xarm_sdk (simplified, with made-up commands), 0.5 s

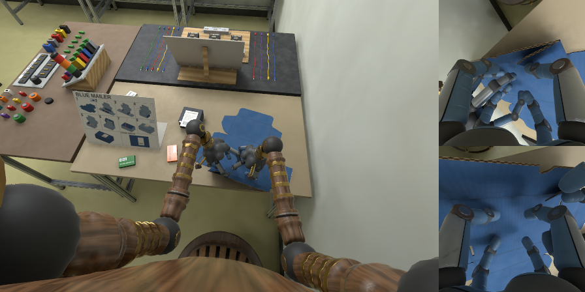R 565 -41 32, 7 34 -94, 82 52 25, 72, tips 0 -46 177, 47 0 179, 0 46 179, -46 -1 178. L 531 34 83, -10 -54 -84, -22 83 -51, 74, tips 0 47 178, 47 0 179, 0 -46 179, -47 0 179. Base. Camera 96 11 1020, 49 8 -87, 16 -99 0
right.set_servo_cartesian([565.4, -40.7, 31.6, 165.1, -13.8, 125.8])
right.set_gripper_position(315)
right.move_thumb(0.0, -45.6, 177.4)
right.move_index(46.9, -0.3, 178.6)
right.move_middle(-0.4, 46.3, 178.6)
right.move_ring(-45.8, -1.3, 178.3)
left.set_servo_cartesian([531.3, 34.2, 82.6, -148.7, -11.8, -172.2])
left.set_gripper_position(320)
left.move_thumb(0.0, 46.8, 178.3)
left.move_index(46.9, -0.3, 178.5)
left.move_middle(0.0, -46.5, 179.1)
left.move_ring(-47.1, 0.0, 178.7)
base.move(0.0, 0.0, 0.0)

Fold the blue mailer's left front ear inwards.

right.set_servo_cartesian([561.8, -39.5, 14.2, 164.1, -15.1, 126.6])
right.set_gripper_position(379)
right.move_thumb(0.0, -59.5, 182.4)
right.move_index(47.2, -0.3, 178.7)
right.move_middle(-0.4, 46.7, 178.7)
right.move_ring(-66.9, 0.8, 183.3)
left.set_servo_cartesian([551.4, 39.0, 97.8, -148.6, -11.8, -172.7])
left.set_gripper_position(322)
left.move_thumb(0.0, 46.8, 179.1)
left.move_index(47.2, -0.3, 179.0)
left.move_middle(0.0, -46.8, 179.2)
left.move_ring(-47.5, 0.0, 179.3)
base.move(-0.1, -0.1, 0.0)
